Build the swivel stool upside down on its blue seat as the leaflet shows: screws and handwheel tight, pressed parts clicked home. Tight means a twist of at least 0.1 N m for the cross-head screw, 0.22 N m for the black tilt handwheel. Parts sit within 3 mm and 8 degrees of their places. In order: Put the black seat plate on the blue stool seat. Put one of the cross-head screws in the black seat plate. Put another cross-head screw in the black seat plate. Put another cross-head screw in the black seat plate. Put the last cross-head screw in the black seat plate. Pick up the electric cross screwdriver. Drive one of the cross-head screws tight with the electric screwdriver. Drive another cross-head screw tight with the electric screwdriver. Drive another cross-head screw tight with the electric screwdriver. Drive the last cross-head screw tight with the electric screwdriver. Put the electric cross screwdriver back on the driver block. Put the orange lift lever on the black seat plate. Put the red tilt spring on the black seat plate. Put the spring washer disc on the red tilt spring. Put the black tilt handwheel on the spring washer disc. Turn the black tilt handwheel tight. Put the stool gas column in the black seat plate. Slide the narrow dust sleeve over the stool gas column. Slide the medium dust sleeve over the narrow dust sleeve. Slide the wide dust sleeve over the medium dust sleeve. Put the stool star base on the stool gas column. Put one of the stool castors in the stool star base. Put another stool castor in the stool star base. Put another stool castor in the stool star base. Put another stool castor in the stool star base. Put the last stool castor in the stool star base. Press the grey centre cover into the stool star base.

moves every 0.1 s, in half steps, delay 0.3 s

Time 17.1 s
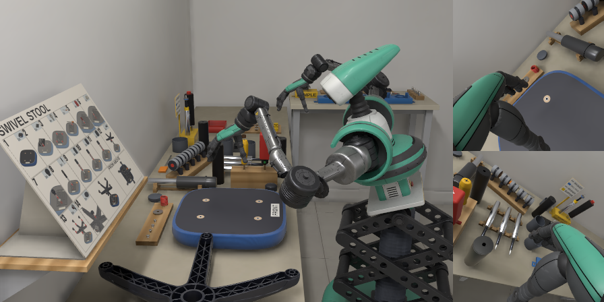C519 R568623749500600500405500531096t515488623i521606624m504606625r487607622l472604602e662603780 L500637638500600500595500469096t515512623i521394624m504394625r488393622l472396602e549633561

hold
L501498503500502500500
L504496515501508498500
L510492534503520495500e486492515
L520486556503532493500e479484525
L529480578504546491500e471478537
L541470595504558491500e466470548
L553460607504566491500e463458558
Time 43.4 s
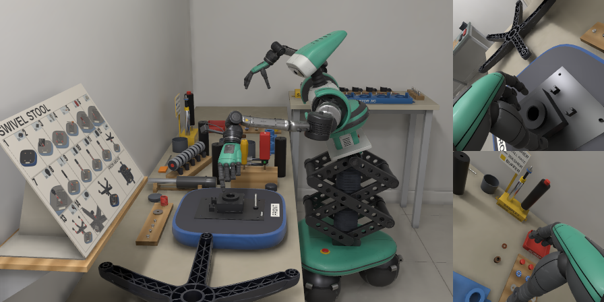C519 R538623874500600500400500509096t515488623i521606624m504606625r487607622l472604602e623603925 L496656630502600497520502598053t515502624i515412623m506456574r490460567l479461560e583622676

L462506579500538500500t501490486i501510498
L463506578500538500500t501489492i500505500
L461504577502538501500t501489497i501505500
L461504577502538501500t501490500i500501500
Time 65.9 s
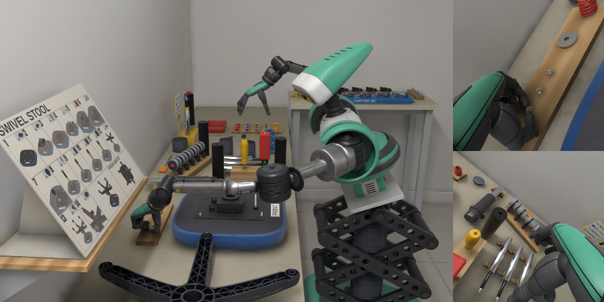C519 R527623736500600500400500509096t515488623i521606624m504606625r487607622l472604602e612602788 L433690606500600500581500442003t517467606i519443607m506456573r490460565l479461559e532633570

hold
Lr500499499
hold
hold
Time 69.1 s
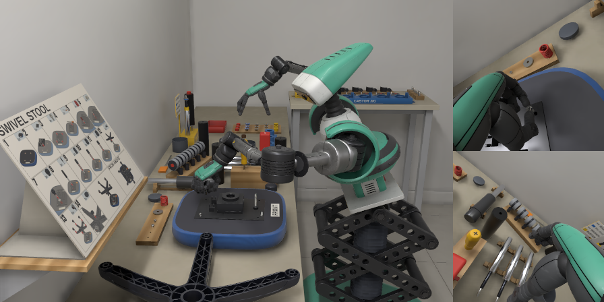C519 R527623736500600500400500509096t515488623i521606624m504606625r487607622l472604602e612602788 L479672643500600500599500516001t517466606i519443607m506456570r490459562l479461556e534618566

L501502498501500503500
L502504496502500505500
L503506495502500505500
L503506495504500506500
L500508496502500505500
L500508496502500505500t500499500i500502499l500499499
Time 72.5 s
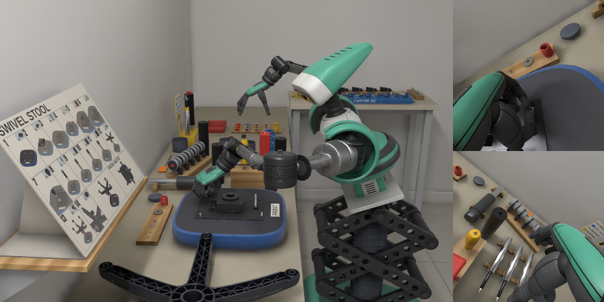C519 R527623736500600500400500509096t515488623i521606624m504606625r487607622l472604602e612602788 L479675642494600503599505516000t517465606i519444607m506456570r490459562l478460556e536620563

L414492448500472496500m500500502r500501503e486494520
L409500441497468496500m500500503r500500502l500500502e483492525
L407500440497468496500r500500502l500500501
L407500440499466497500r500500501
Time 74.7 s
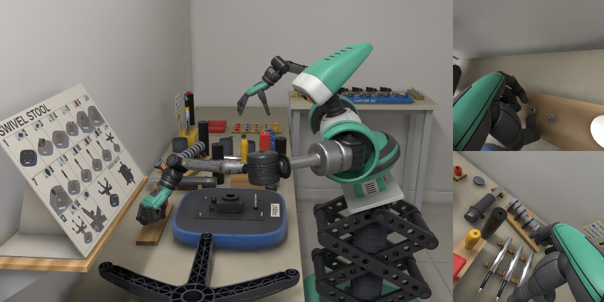C519 R527623736500600500400500509096t515488623i521606624m504606625r487607622l472604602e612602788 L435686614500600500577500564010t517471606i518435607m506456574r490460566l479461559e525626582

L499508497i500502500m500500501r500500501l501500500
L500508500i500500501m500500502r500500502l500500502
L500508500
L500508500
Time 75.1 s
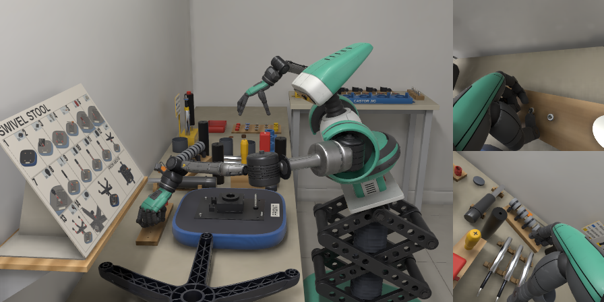C519 R527623736500600500400500509096t515488623i521606624m504606625r487607622l472604602e612602788 L435688613500600500577500564008t517469606i518436607m506457572r490460564l478461558e525627582

L500508500
L500498500
L502498501
hold
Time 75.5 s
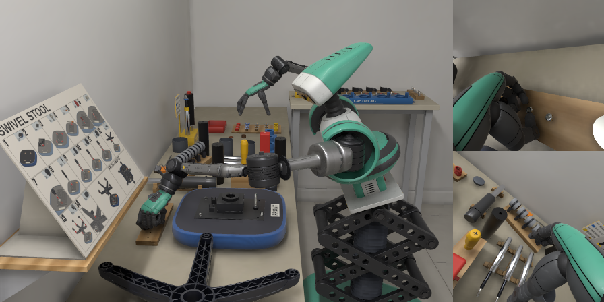C519 R527623736500600500400500509096t515488623i521606624m504606625r487607622l472604602e612602788 L434689613500600500577500564008t517469606i518437608m506457574r490460566l478461560e525628582

hold
hold
hold
Lt500498501i500503500
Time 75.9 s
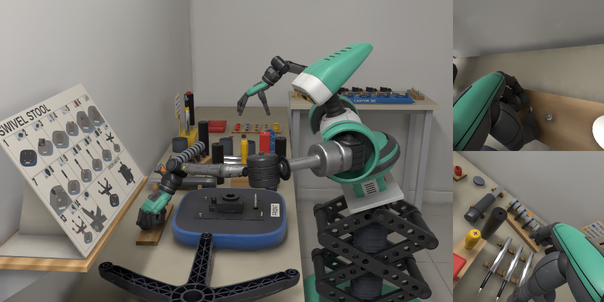C519 R527623736500600500400500509096t515488623i521606624m504606625r487607622l472604602e612602788 L435689613500600500577500564008t517469606i518436608m506457574r490460566l478461560e525628582

Lt500496501i500505500
Li500505500
Lt500497500i501505500
Lt500502500i500505500
Li500505500
Lt500501499i500501499
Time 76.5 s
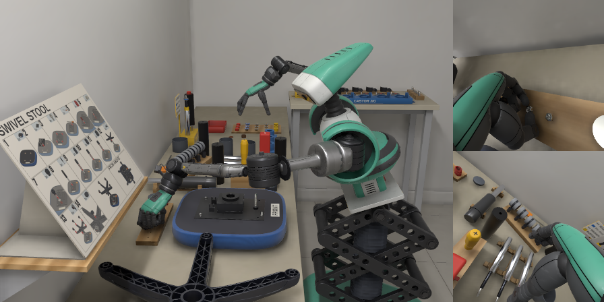C519 R527623736500600500400500509096t515488623i521606624m504606625r487607622l472604602e612602788 L435689613500600500577500564003t517467607i518440608m506457574r490460566l478461560e525628582

Lt500498499i500501499m500500499r500500499l501500499
Lm500500497r500500498l501500498
Li500502499r500500497l501500497
L500500500m500500497
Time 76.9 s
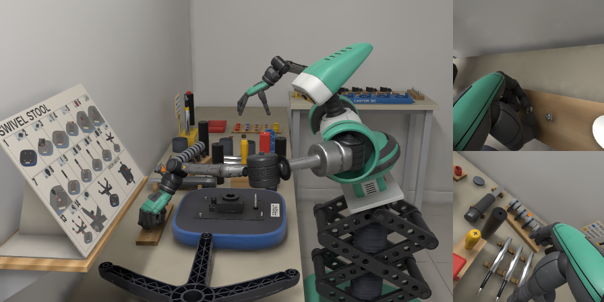C519 R527623736500600500400500509096t515488623i521606624m504606625r487607622l472604602e612602788 L435689613500600500577500564003t517468607i519444608m506457574r490460566l478461560e525628582

Lt500498499r500499498
Ll500499499
Lm500500499
Lr500500499
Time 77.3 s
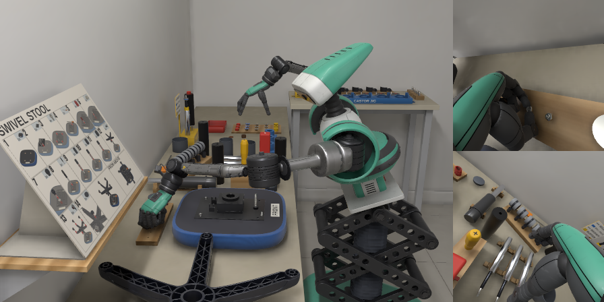C519 R527623736500600500400500509096t515488623i521606624m504606625r487607622l472604602e612602788 L435689613500600500577500564001t517466606i519444607m506457571r490460563l479461557e525628582

L500498500
L500488500
L501474498
L505454498
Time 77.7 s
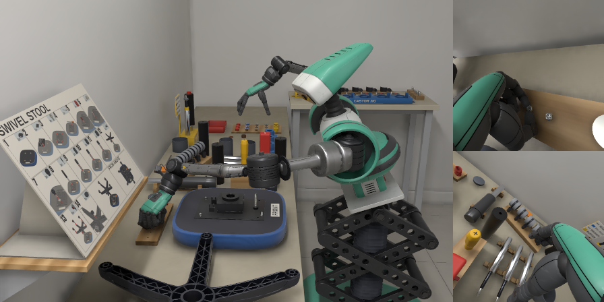C519 R527623736500600500400500509096t515488623i521606624m504606625r487607622l472604602e612602788 L435689613500600500577500564000t517466606i519444607m506456570r490459562l479460556e525628582

L512440497500498500500
L535430492500494500500
L556424485500490500500e527462449
L569420480500490500500e530460446
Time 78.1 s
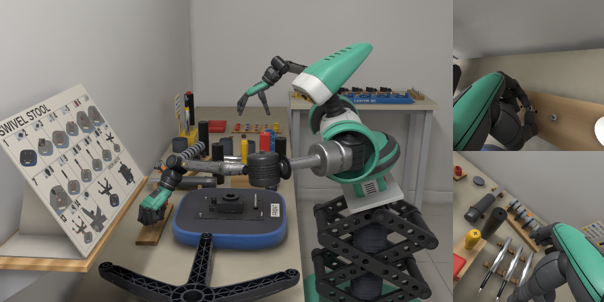C519 R527623736500600500400500509096t515488623i521606624m504606625r487607622l472604602e612602788 L435684613500600500577500564000t517466606i519444607m506456569r490459562l479460556e526626581

L571420481501490498500e530466452
L564426482501490498500e528472460
L554438484499492497500
L541452489499494497500
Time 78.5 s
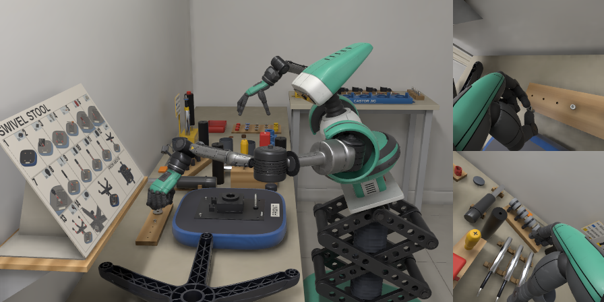C519 R527623736500600500400500509096t515488623i521606624m504606625r487607622l472604602e612602788 L445669610499600500573501568000t517466606i519444607m506456569r490459562l479460556e531619572

L528470493499496497500
L514484498
hold
L501500498
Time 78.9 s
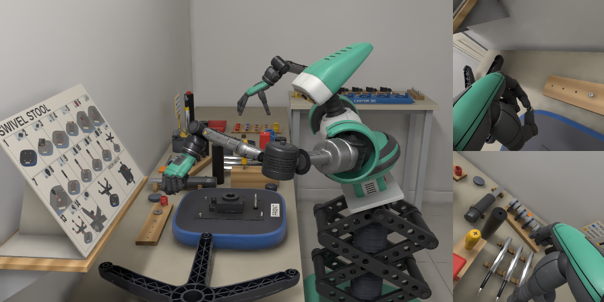C519 R527623736500600500400500509096t515488623i521606624m504606625r487607622l472604602e612602788 L457655607499600500569501572000t517466606i519444607m506456569r490459562l479460556e536614565

hold
B499500500
B492498500
B478495500
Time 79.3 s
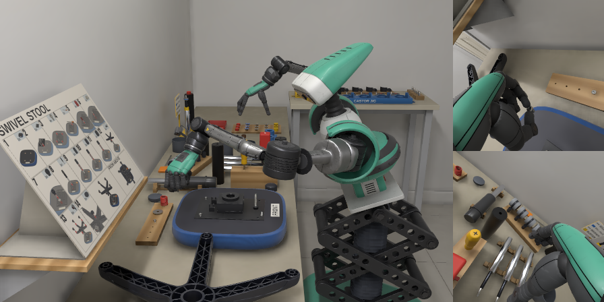C519 R527623736500600500400500509096t515488623i521606624m504606625r487607622l472604602e612602788 L459653606500600500568500573000t517466606i519444607m506456569r490459562l479460556e537613564

B463492500
B452489500
B446487500
B445487500
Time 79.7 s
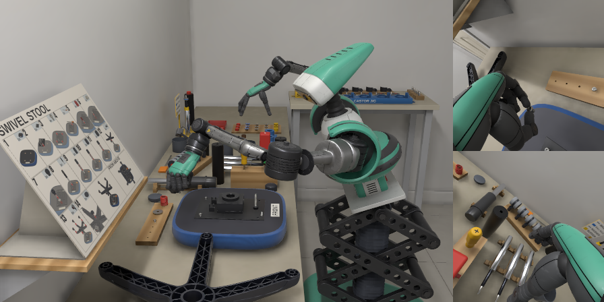C519 R529624736501600501400501509096t515488623i521606624m504606625r487607622l472604602e616602788 L462655607501600500568500573000t517466606i519444607m506456569r490459562l479460556e541614564

B449489500
B457491500
B469493500
B485496500
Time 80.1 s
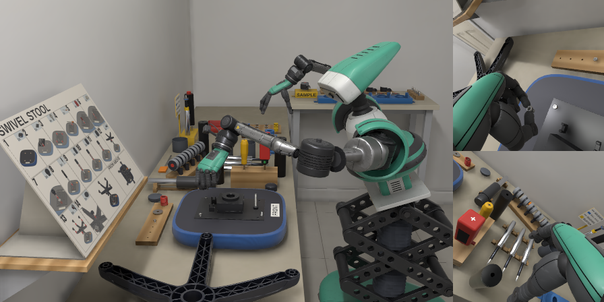C519 R554623740500600500400500509096t515488623i521606624m504606625r487607622l472604602e638602791 L486653610500600500568500573000t517466606i519444607m506456569r490459562l479460556e563613567

hold
hold
hold
hold
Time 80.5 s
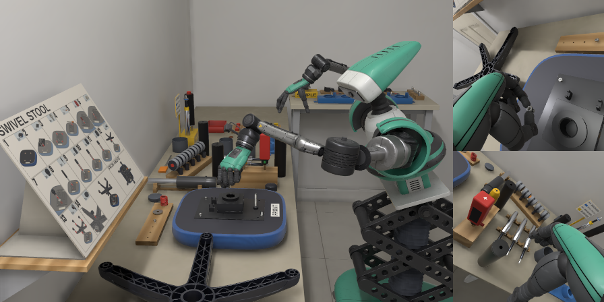C519 R569623742499600500400499509096t515488623i521606624m504606625r487607622l472604602e653602793 L501652612499600500568501573000t517466606i519444607m506456569r490459562l479460556e578613569

hold
hold
hold
hold
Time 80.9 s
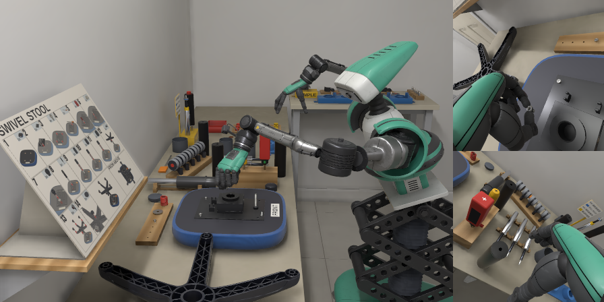C519 R567623741500600501400500509096t515488623i521606624m504606625r487607622l472604602e652602793 L499654611500600500568500573000t517466606i519444607m506456569r490459562l479460556e577613569

hold
L515506496500498500500
L531514491500496500500
L552526485500492500500
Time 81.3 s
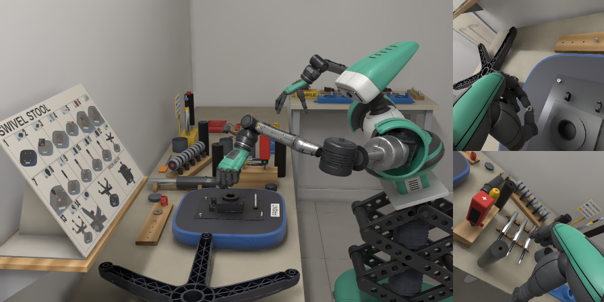C519 R567623741500600500400500509096t515488623i521606624m504606625r487607622l472604602e652602793 L499654612500600500568500573000t517466606i519444607m506456569r490459562l479460556e577613569

L569532480500488500500
L579538478500486500500
L577540477501488498500
L562542481501490498500e533510469
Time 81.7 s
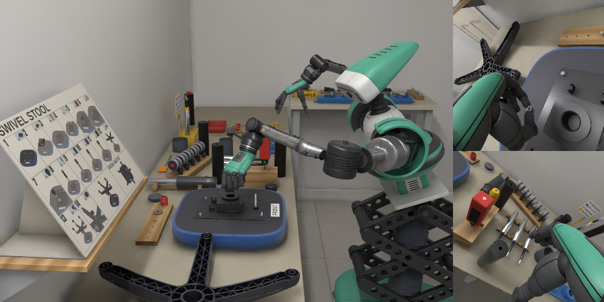C519 R567623742500600500400500509096t515488623i521606624m504606625r487607622l472604602e652602793 L505657610500600500566500575000t517466606i519444607m506456569r490459562l479460556e580615565

L544542488501494498500
L522536495501496498500
L505530498
L500518500
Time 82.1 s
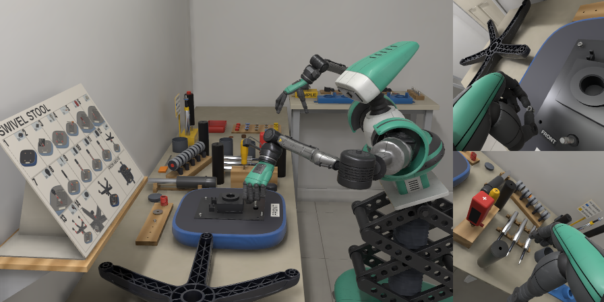C519 R567623741500600500400500509096t515488623i521606624m504606625r487607622l472604602e652602793 L521665605499600500559500580000t517466606i519444607m506456569r490459562l479460556e588619557

hold
hold
hold
hold
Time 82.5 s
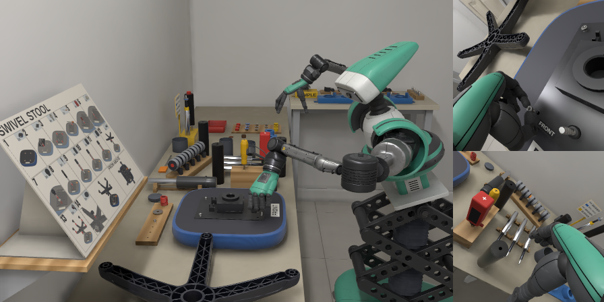C519 R567623741500600500400500509096t515488623i521606624m504606625r487607622l472604602e652603793 L523672605500600500558500582000t517466606i519444607m506456569r490459562l479460556e589621556

L500498500
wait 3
L503502499498500504500t501500500
L503504499499500506500
L503506499498500508500
L503508499498500508500
L501510498499500506500
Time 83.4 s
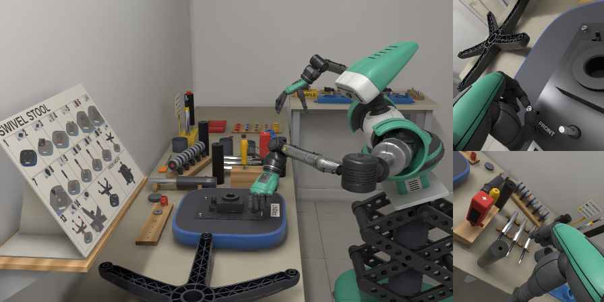C519 R567623741500600500400500509096t515488623i521606624m504606625r487607622l472604602e652603793 L524672605499600500558501581000t517466606i519444607m506456569r490459562l479460556e589621556

L501510498498500504500
hold
L502500501499500502500
hold
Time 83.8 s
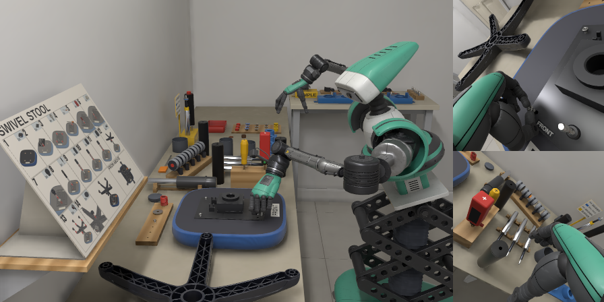C519 R567623741500600500400500509096t515488623i521606624m504606625r487607622l472604602e652603793 L524674604493600499558505581001t518466606i519444607m506456569r490459562l479460556e590622555

hold
L500502500
L500506500
L500510500
L501510498
